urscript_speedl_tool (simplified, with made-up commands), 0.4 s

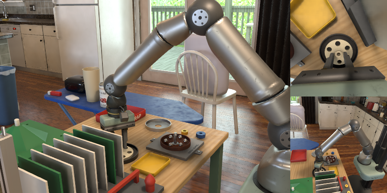R -104 499 952, 0 100 0, -90 0 -44, 31. Base. Camera 533, -1 32 95, 100 2 0

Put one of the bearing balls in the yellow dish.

speedl(in_tool([0.045, -0.136, -0.074, -0.01, -0.01, 0.78]), a=5)
rq_move(183)
set_base([0.000, 0.000, 0.000])
